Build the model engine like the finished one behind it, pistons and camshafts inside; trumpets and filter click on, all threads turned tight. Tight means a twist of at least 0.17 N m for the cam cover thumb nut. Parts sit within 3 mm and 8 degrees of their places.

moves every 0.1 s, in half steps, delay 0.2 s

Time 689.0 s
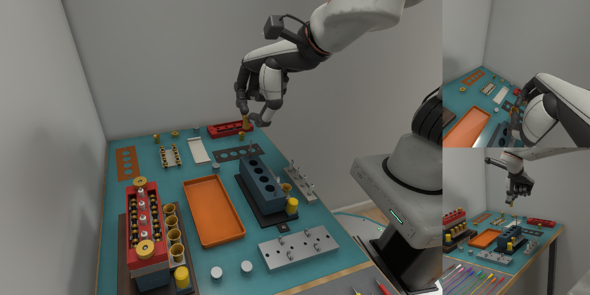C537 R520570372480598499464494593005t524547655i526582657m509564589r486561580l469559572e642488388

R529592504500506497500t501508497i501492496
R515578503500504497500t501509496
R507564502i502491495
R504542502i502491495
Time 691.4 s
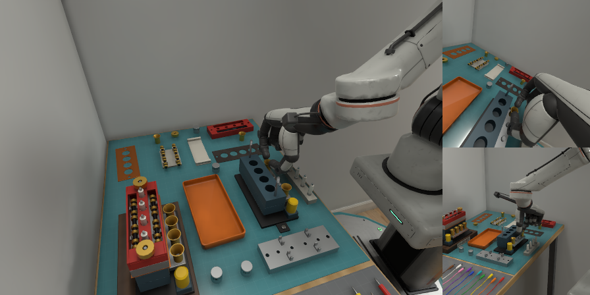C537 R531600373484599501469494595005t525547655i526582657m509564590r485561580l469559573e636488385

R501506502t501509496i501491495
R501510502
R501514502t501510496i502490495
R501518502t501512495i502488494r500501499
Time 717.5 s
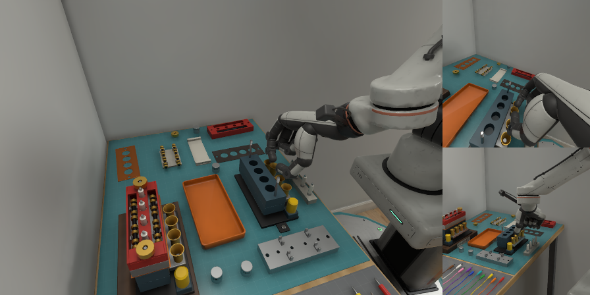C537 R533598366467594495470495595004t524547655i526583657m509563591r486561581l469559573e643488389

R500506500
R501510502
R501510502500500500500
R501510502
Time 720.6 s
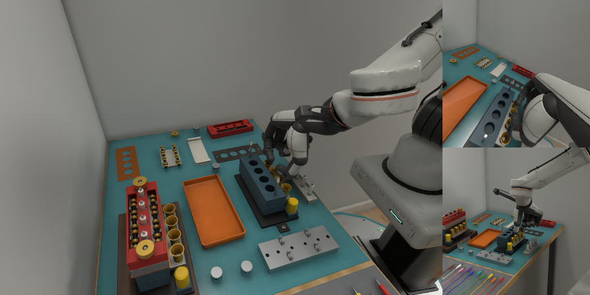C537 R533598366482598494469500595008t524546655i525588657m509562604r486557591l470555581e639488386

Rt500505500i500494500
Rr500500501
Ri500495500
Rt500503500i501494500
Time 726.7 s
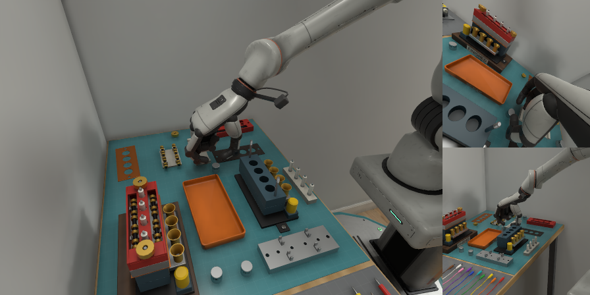C537 R496607382501600500405501469016t525541655i524594656m509561605r486557594l470556585e616492391

R504516499
R504530499
R504524499
hold
hold
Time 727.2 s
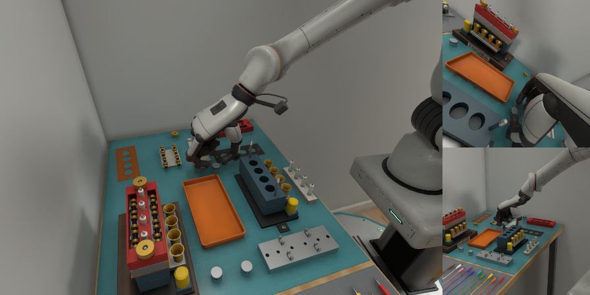C537 R496612381501600500405501469016t525541655i524594656m509561605r486557594l470556585e614493391

R501496502
hold
hold
hold
R501498502
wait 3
Rt500504500i501495500
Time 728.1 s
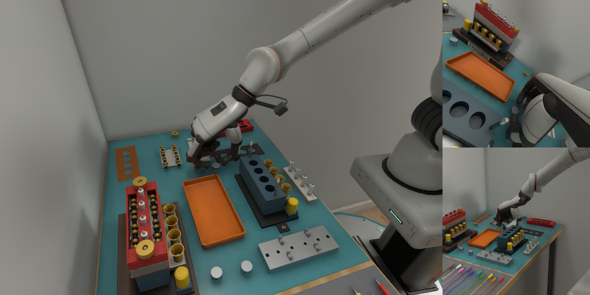C537 R496611382501600500405501469016t525541655i524594656m509561605r486557594l470556585e614493391

hold
Rt500504500i500495500
Ri500495500
Rt500502500i500495500
Rt500502500i501495500
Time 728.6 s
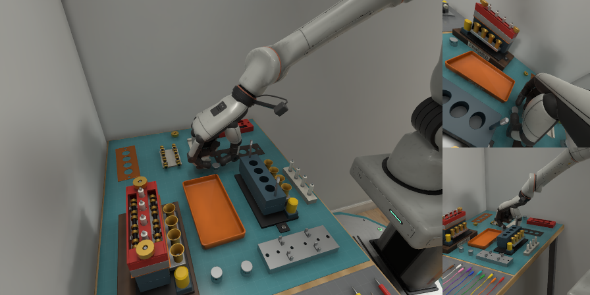C537 R497611382501600500405501469008t525545655i525588657m509561605r486557594l470556585e614493391

Rt500503500i501495500
Rt500504500i501495500
Rt500499499i500499499
Rt500502498i500497498m500500499r500500499l501500499
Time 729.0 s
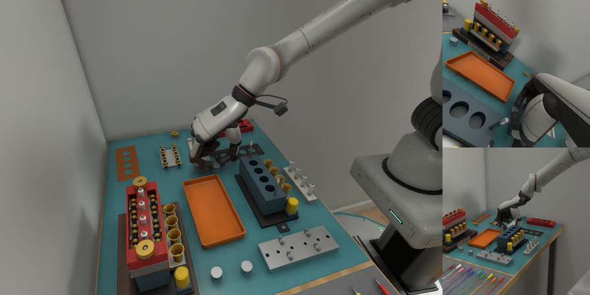C537 R496611382501600500405501469004t525547655i526583658m509561605r486557594l470556585e614493391

R503484500t500503498i500497498m500500496r500501496l501500497
R503452500t500504498i500496498r500500496l501500496
R505418496t500505498i500495498m500500495r500500496l500500496
R510394490t501506498i501494498m500500495r500500496l500500496
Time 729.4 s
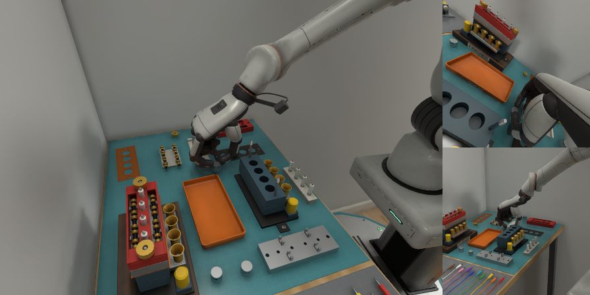C537 R497607382500600500405500469004t524547654i526582656m509562602r486557591l470556582e616492391

R521382478m500500496r500500496
R535386464t501507498i502493497m500500496r499501496l501501497
R554408446t501508497i502492496m500500496r499501497l501501497
R571446426t500509497i501491496m500501496r500501497
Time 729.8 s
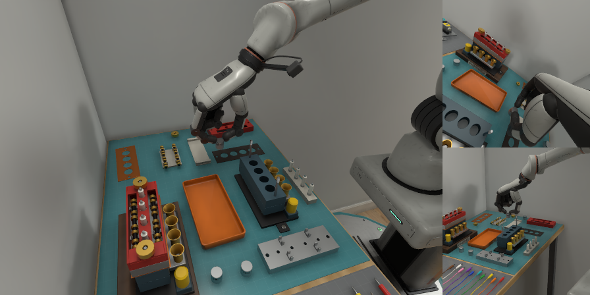C537 R499586378500600500405500469003t525547655i526582657m509562597r486557586l470556578e626490390

R580486414t501510496m500501497r500501497l500501498
R580522414i501490495m500501497l500501498
R570544427t501511495m500501497r499502498l500501498
R556554442
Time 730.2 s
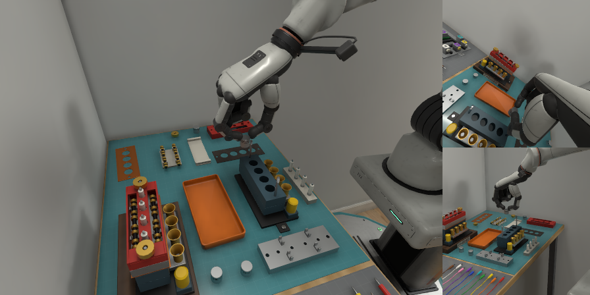C537 R517578359500600501405500469004t524547655i525582657m509563592r486558582l469558574e646488389

R541554456r500502498l500501499
R527548473
R514534486
R506516495t501509496i502491495r499501499l500500499
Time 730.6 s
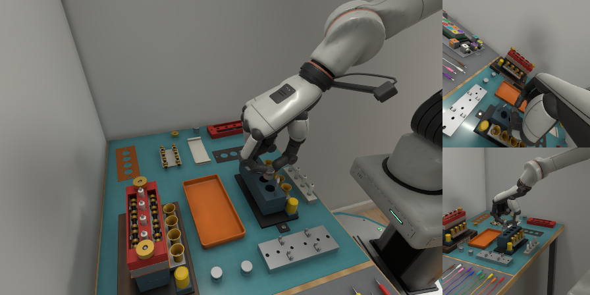C537 R526590349500600501405500469004t524547655i525582657m509564590r486560580l469559573e649488390

Rt500506497i501494497m500501499
Ri501495497
Rm500500501l501500501
Rt501505498r500500501
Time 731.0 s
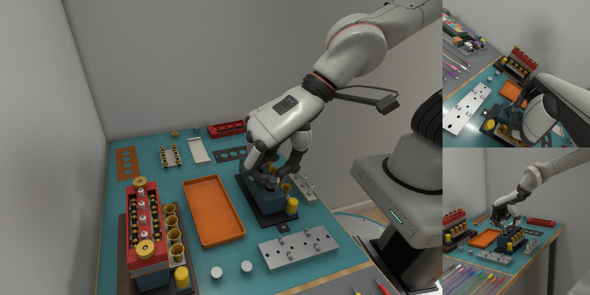C537 R527592348500600500405501469005t524547655i525582657m509564589r485561579l468559572e648488390

R498500501
R498502501
R500506503
R500508503
R501510502
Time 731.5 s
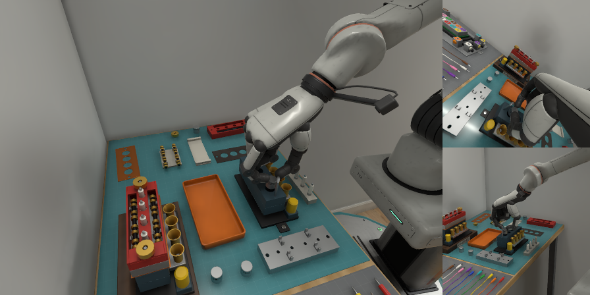C537 R526592348501600500405501469005t525547655i526582657m509564590r485561581l469559573e648488390

R501510502
R501510502
R500510500
R500512500
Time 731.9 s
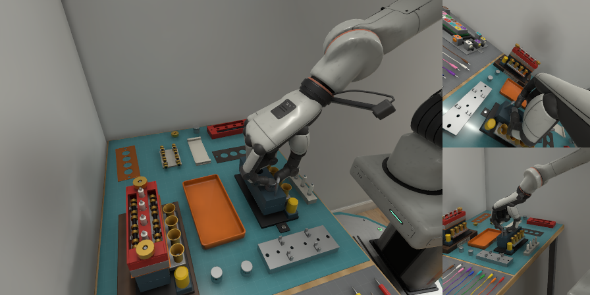C537 R526595349501600500405501468005t525547655i526582657m509564590r485561581l469559573e647488390

R501514502t500506498
R501498502t500508497i501493497r500500499
Rm500500499
Rl500500499
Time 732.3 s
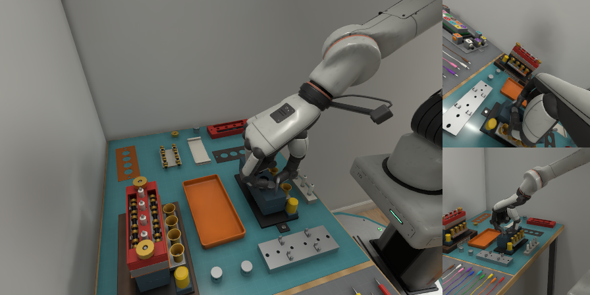C537 R526596349500600500405501469005t524547655i526582657m509564590r485561581l469559573e646488390

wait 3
Rt500507497i501494497
Rt500503499i500497499
Rt500499500i500501500
hold
Rt500498500i500503500
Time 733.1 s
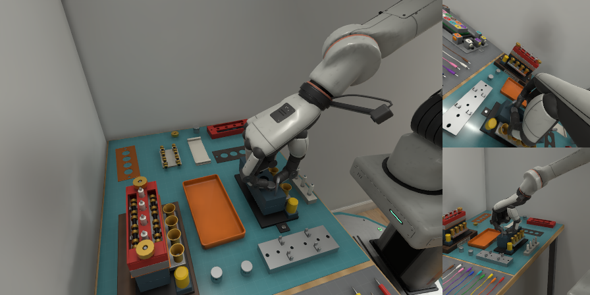C537 R526596349500600500405501469004t524547656i526582657m509564589r486561580l468559572e646488390

Rt500497500i499505500m500500502r500499501l500499501
Rt500499500m500499508r500499502l501498505
Rt501501499m500499508r500497509
Rm500500509r500499507l502498507
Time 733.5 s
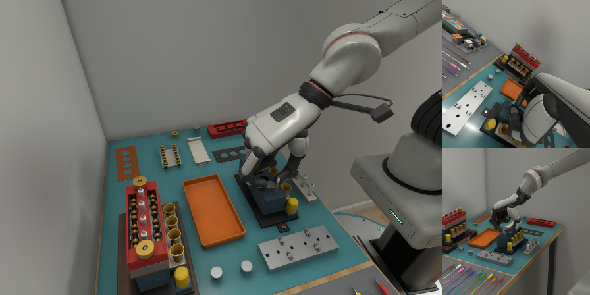C537 R526596349500600500405501469009t524545655i525587657m509563593r486560581l468558574e646488390

Rm500502505r500499504l501500505
R503498500t500501500i500499499m500500503r500500503l500500504
R503492500m500500503r500500503
R504484502r500500503l501500502
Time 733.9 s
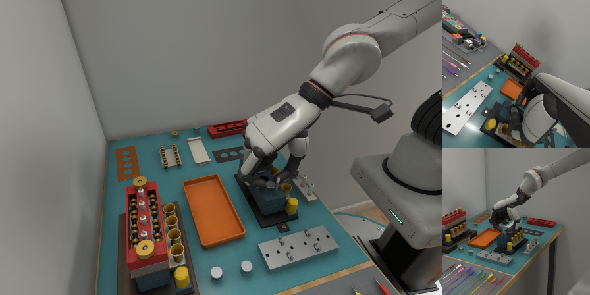C537 R526596349501600500405501469008t525546655i525587657m509564601r486558589l469557581e646488390

R501486502m500500503r500500503l501500502
hold
R501500502m500499502r500499502l500499501
hold
